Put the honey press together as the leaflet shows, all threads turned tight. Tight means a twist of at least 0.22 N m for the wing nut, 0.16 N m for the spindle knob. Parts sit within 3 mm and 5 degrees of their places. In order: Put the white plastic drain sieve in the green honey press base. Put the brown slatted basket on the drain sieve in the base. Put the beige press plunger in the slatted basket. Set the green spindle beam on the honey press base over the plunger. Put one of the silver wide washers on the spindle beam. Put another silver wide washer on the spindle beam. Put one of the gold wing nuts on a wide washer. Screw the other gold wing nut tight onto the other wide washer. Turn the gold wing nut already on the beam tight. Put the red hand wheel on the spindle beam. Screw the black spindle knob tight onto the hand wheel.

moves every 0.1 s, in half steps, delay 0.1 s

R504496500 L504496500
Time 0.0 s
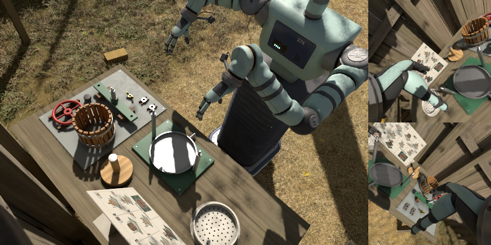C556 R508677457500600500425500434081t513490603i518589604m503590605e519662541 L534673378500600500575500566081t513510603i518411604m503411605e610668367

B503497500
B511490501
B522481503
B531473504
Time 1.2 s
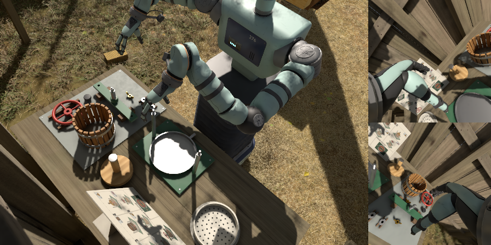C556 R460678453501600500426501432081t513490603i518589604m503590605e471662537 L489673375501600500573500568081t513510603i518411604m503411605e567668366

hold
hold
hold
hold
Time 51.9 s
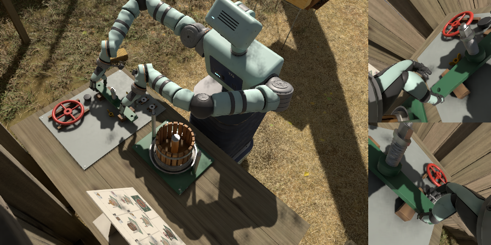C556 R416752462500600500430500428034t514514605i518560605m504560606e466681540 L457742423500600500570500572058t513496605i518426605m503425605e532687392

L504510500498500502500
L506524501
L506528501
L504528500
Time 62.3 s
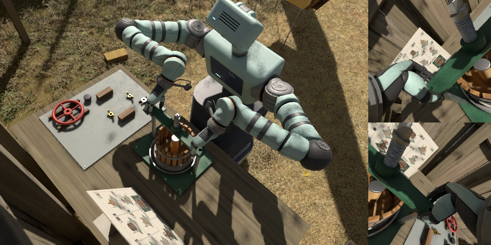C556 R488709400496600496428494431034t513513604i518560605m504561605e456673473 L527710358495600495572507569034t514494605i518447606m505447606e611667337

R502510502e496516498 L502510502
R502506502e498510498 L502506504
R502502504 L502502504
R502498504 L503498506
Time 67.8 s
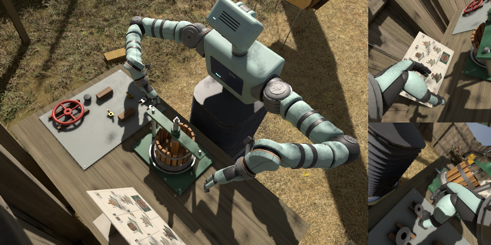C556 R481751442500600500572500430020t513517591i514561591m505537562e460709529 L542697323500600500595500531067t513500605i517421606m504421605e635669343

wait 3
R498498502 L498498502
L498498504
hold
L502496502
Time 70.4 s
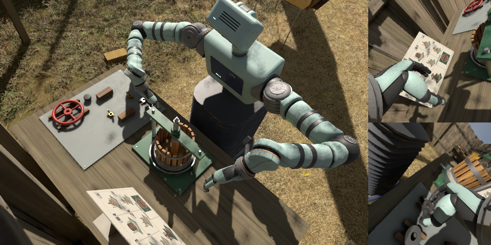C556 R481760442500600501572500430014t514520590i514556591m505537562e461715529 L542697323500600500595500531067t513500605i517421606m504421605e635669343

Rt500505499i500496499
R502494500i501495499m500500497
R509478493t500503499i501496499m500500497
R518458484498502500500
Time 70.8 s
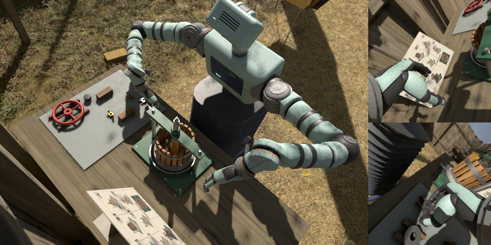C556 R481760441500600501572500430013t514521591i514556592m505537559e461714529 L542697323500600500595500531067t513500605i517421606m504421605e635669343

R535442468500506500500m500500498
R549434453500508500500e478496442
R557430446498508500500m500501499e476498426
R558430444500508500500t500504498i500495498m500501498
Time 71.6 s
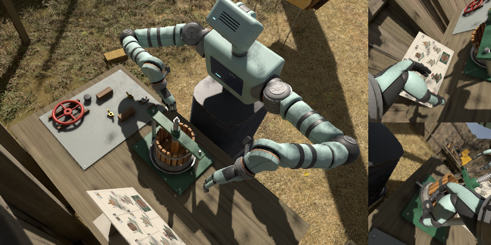C556 R502732420499600500563501422014t514521591i514557592m505538554e452707501 L542697323500600500595499531067t513500605i517421606m504421605e635669343

R554434438500510498500
R553438430500510500500
R550446424498508500500e523468397
R546452419498508498500e532476402
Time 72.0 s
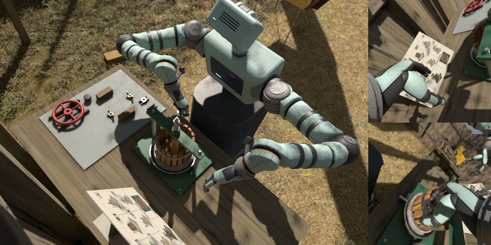C556 R514718405499600501557501418014t514521591i514556592m505538553e453696477 L542697323500600500595500531067t513500605i517421606m504421605e635669343

R539460413498510498500
R535468408498510500500
R532474406498510500500
R530478404496510498500
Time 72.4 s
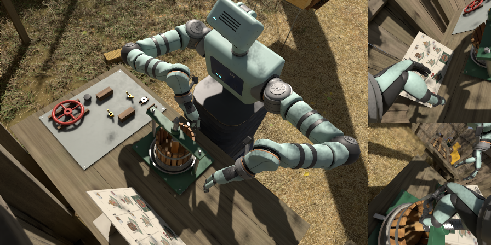C556 R523710384499600502551502414014t514521591i514556592m505538553e462689456 L542697323500600500595500531067t513500605i517421606m504421605e635669343

R528478405496508498500
R525480409496508500500
R519486428496508500500
R513490452
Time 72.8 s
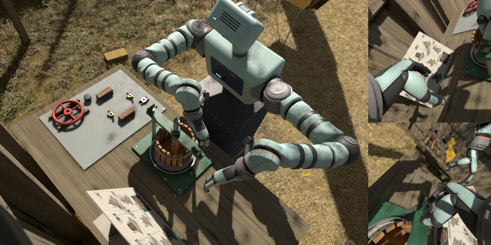C556 R530706364499600501546501411014t514521591i514556592m505538553e475684440 L542697323500600500595500531067t513500605i517421606m504421605e635669343

R504492477
R498496496498502500500
Rt500504498i501494498
Rt500502499i501496499
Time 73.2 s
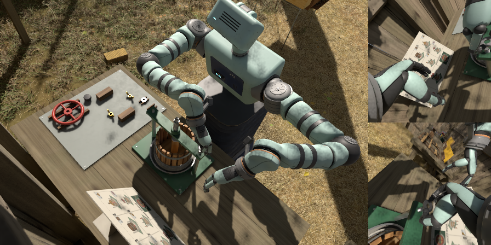C556 R531705359499600500544501410014t514521591i514556592m505538553e480683436 L542697323500600500595500531067t513500605i517421606m504421605e635669343

Rm500500501
Rm500500502
hold
hold
hold
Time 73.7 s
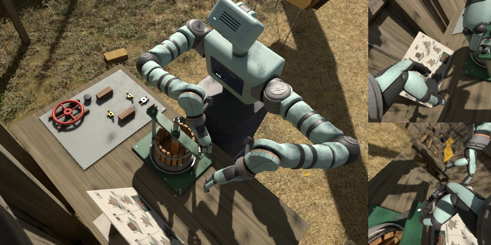C556 R531705359499600500544500410014t514521591i515556592m505538555e479683436 L542697323500600500595500531067t513500605i517421606m504421605e635669343

hold
hold
R500496504
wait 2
R498506502498500498500
R496516500498500496500
R496516500
R498514502500500498500
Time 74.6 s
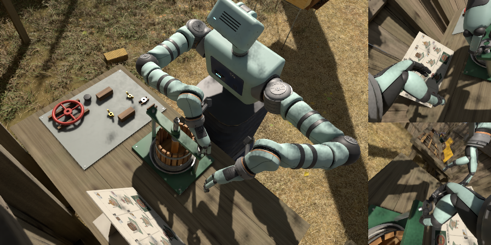C556 R531707359501600499544499410014t514521591i515556592m505538555e479685437 L542697323500600500595500531067t513500605i517421606m504421605e635669343

R500512504
R500510504
R500508502
R500506502
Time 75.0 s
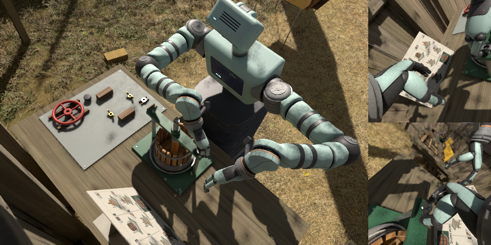C556 R530711358501600499544499410014t514521591i515556592m505538555e478688437 L542697323500600500595500531067t513500605i517421606m504421605e635669343

hold
R500498504
hold
hold
R500502504t500501499i500498499
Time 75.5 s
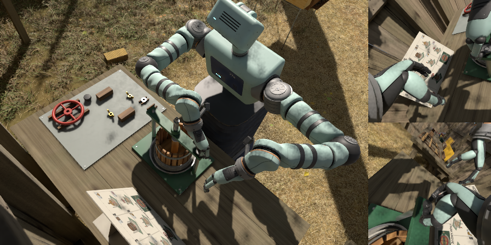C556 R530712358501600499544499410014t514521591i515556592m505538555e478688437 L542697323500600500595500531067t513500605i517421606m504421605e635669343

R500508502t500499500i500499500
R500504502i500501500
R500494504t500498500i500502500
R500474504t500496500i500505500m500500501
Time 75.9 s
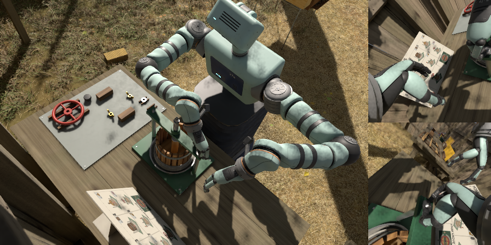C556 R530714358501600499544499410014t514520591i515557592m505538555e478689437 L542697323500600500595500531067t513500605i517421606m504421605e635669343

R499456508i499505500m500499504
R489456531500498500500m500499505
R476466557500496500500m500500505
R466486578500492500500i500500499m500500504e449512550
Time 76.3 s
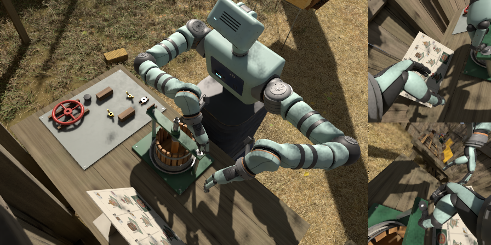C556 R529706363501600499545499411020t514517591i514562592m505537559e476685439 L542697323500600500595500531067t513500605i517421606m504421605e635669343

R459506591500490500500e444526562
R460514595502490500500e445528570
R460516597502490502500
R460520597502492500500
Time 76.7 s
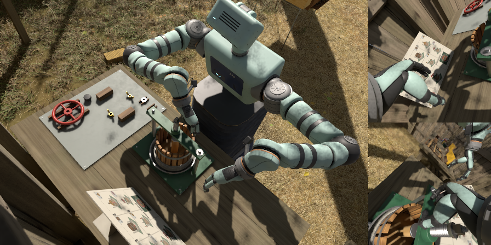C556 R520707382501600498551498414020t514516591i514561591m505537562e464688452 L542697323500600500595500531067t513500605i517421606m504421605e635669343

R460520595502492500500
R460518595502492500500
R460518595502492500500
R460520595502492502500
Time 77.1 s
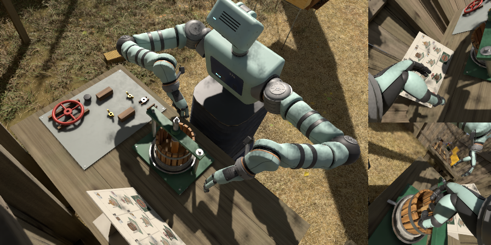C556 R511712402501600498556498417020t514516591i514561591m505537562e454693472 L542697323500600500595500531067t513500605i517421606m504421605e635669343

R460520595502492502500e487522604
R457526591504490500500
R453532587504490500500
R450538584502492500500
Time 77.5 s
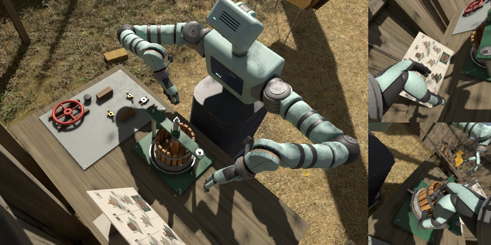C556 R501718422501600499561499421020t514516591i514561591m505537562e451698496 L542697323500600500595500531067t513500605i517421606m504421605e635669343

R448546578502492500500
R445552568502492502500
R442558560502492502500e531520581
R441564554502492500500
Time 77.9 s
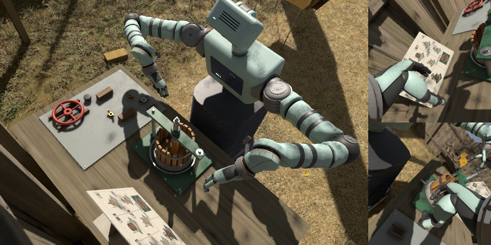C556 R489729438501600499566499425020t514516591i514561591m505537562e455700521 L542697323500600500595500531067t513500605i517421606m504421605e635669343

R441568550502492502500
R440568546500492502500
R444564542500494502500
R457550535502496502500
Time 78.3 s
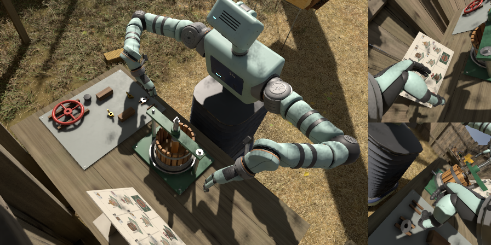C556 R476744448501600499570499429020t514516591i514561591m505537562e462705535 L542697323500600500595500531067t513500605i517421606m504421605e635669343

R472534525502496502500
R485516514
hold
hold
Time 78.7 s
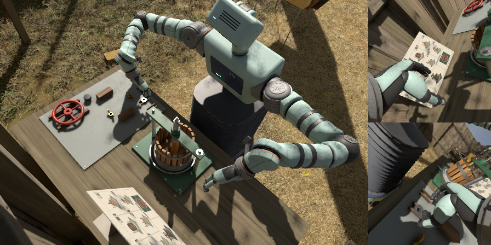C556 R470750452501600500572500430020t514516591i514561591m505537562e465707538 L542697323500600500595500531067t513500605i517421606m504421605e635669343

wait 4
R502498500
hold
hold
hold
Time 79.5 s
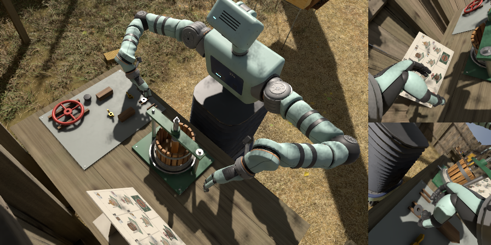C556 R470750452500600500572500430020t514516591i514561591m505537562e465707538 L542697323500600500595500531067t513500605i517421606m504421605e635669343

R502510502
R502524500
R502530500
R502530502
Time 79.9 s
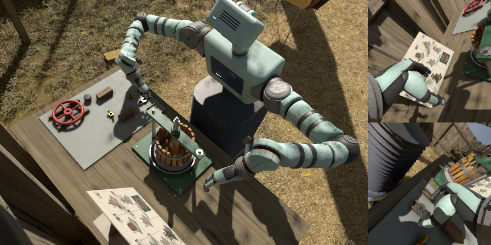C556 R470754452500600500572500430020t514516591i514561591m505537562e465709538 L542697323500600500595500531067t513500605i517421606m504421605e635669343

R502524502
R502518502
R500510502
hold
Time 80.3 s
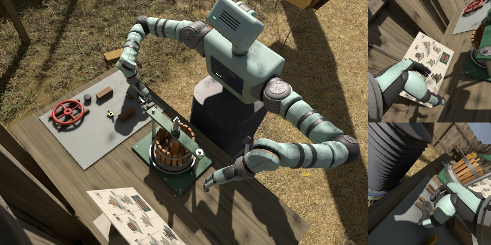C556 R470760452500600500572500430020t514516591i514561591m505537562e466713537 L542697323500600500595500531067t513500605i517421606m504421605e635669343

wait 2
Rt500505500i500495501
R502498500
Rt500505500
Ri501494500
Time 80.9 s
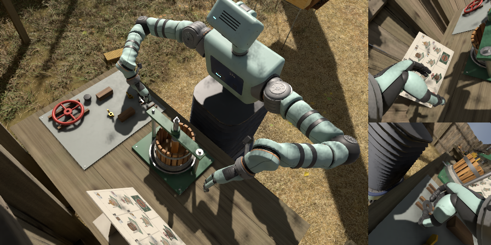C556 R470760452500600500572500430015t514520591i514558592m505537562e466714537 L542697323500600500595500531067t513500605i517421606m504421605e635669343

R500498502t499498499i500499499
Rt500500499i501496498
Rt500502499m500500498
R502498502t501504499i501496498m500500497
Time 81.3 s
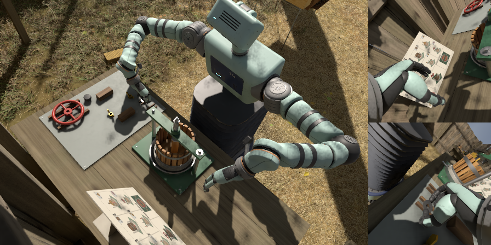C556 R470760452500600500572500430014t514519590i514556592m505537562e466714537 L542697323500600500595500531067t513500605i517421606m504421605e635669343

Ri501495499
R502494500t500503499m500500497
R504476496498502500500i500495499
R505454487498506500500t499502499m500500497
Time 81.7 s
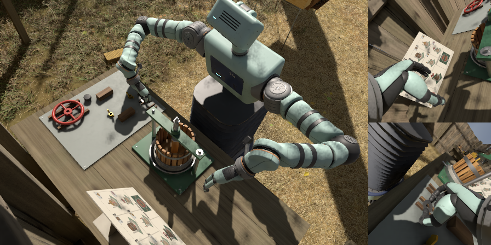C556 R470760452500600500572500430014t514520591i515556592m505537559e466714537 L542697323500600500595500531067t513500605i517421606m504421605e635669343

R509434473500510500500
R516418456500516500500
R519412448500518500500
R519410448500518500500i501495498
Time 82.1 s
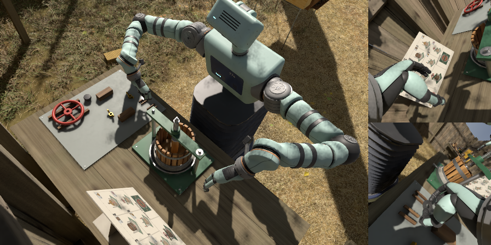C556 R472747445500600500566500424013t514520591i514556592m505537556e462707534 L542697323500600500595500531067t513500605i517421606m504421605e635669343

R518412446498520500500t500503498i501494497m500501499
R518414444498520500500t500504498m500501498e471478439
R520414444498520498500t500505498i501493497e474478428
R520416442498520498500t500506497m500500498
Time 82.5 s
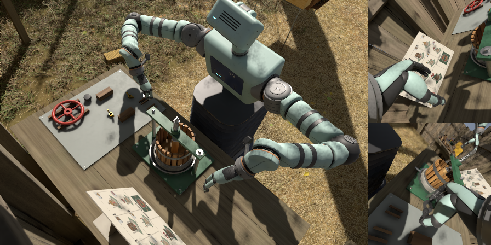C556 R476727433499600500554500416014t514520591i514556592m505537555e456700522 L542697323500600500595500531067t513500605i517421606m504421605e635669343

R521420433498522500500i501492496
R525430427500524500500
R526444419498522500500
R528460419498518500500
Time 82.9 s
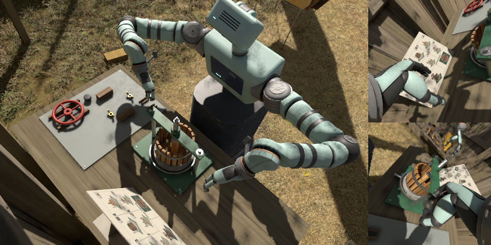C556 R481710418500600501539501408014t514520591i514556592m505537553e451692504 L542697323500600500595500531067t513500605i517421606m504421605e635669343

R523478433498514500500
R515490454498510500500
R508496477
Rt500505497i501493497
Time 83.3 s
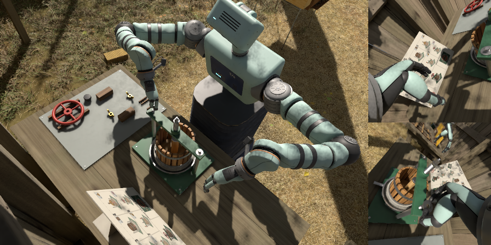C556 R486705403499600501528501404014t514520591i514556592m505537553e451688487 L542697323500600500595500531067t513500605i517421606m504421605e635669343

Rt500503498i501495498
Rt500502498
Rm500500501
Rt499502498
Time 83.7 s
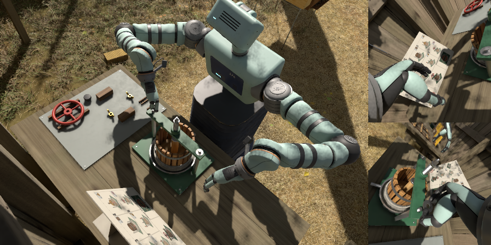C556 R486705402500600500528500404014t514520591i514556592m505537553e451688486 L542697323500600500595500531067t513500605i517421606m504421605e635669343

Rm500500502
hold
hold
hold
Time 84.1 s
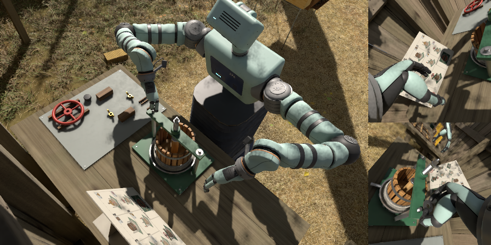C556 R486705402499600500528500404014t514520591i514556592m505537555e451688486 L542697323500600500595500531067t513500605i517421606m504421605e635669343

hold
R500496504
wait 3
R500508504496500498500
R500520504
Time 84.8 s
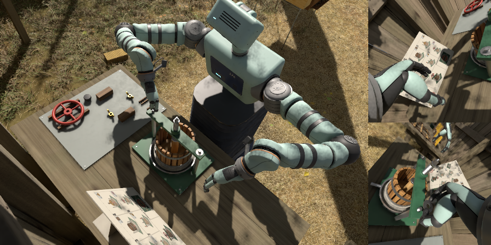C556 R486705402500600499528499404014t514520591i514556592m505537555e451688486 L542697323500600500595500531067t513500605i517421606m504421605e635669343

R500520504498500498500
R500516502
R502512502
R502510502
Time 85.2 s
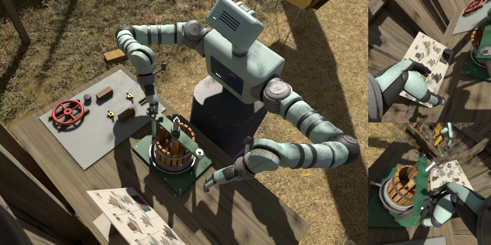C556 R486710402501600498528498404014t514520591i514556592m505537555e451692488 L542697323500600500595500531067t513500605i517421606m504421605e635669343

R500508502
R500506504
hold
R500498502
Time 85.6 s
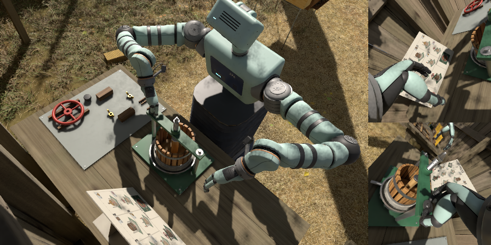C556 R486712402501600498528498404014t514520591i514556592m505537555e451693489 L542697323500600500595500531067t513500605i517421606m504421605e635669343

hold
hold
R502504502t500501499i501496498
R502508502i500499500
R500504504t500499500i500501500
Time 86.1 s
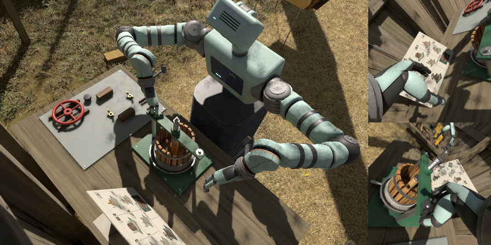C556 R486713402501600498528498404014t514520591i515556592m505537555e451694489 L542697323500600500595500531067t513500605i517421606m504421605e635669343

R500496504t500498500i500502500
R500480502t500497500i500502500
R500466502t499494500i499507499m500499503
R500464502t499492500i498510499m500499504
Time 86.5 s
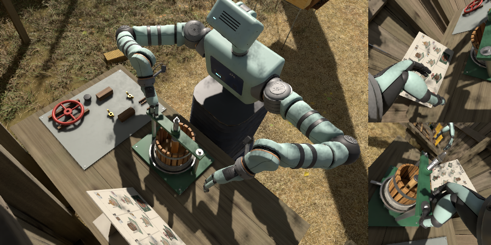C556 R486711402501600498528498404017t514518591i515558592m505537555e451693489 L542697323500600500595500531067t513500605i517421606m504421605e635669343

R502470502t498494500m500500505
R502480502t499496500m500500504
Rt500499500i500502500m500500503
hold
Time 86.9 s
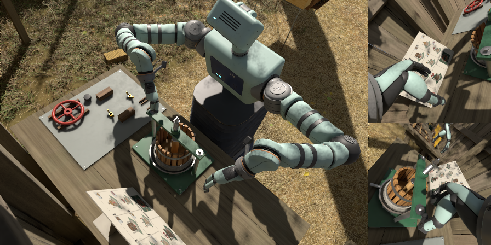C556 R486706402501600498528498404028t512511591i513567591m505537561e451689488 L542697323500600500595500531067t513500605i517421606m504421605e635669343

Rm500500501
hold
Rt501499503i500503504m500500504
Rt502493510i501509511m499503518
Rt501486513i502517513m498521536
Rt498481510i503515509m499541538
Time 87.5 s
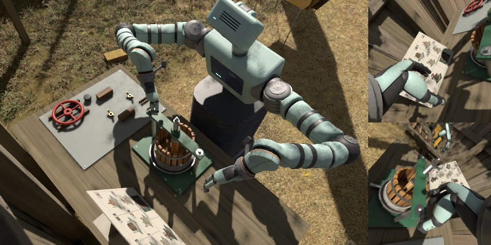C556 R486706402501600498528498404035t514508597i513574599m504537573e451689488 L542697323500600500595500531067t513500605i517421606m504421605e635669343

Rt499485503i504511502m499549525
Rt500492500
Rt500497499m500519500
Rm500507500
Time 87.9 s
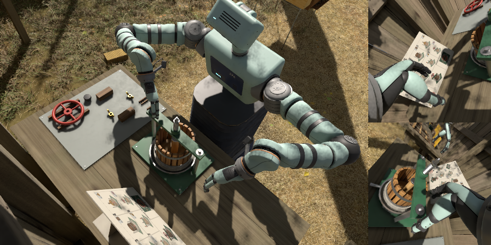C556 R486706402501600498528498404081t513491604i517588605m503585605e451689488 L542697323500600500595500531067t513500605i517421606m504421605e635669343

Rm500503500
Rt500499500
hold
hold
R481500514500508500500t500507502i500497501m500497500e497510514
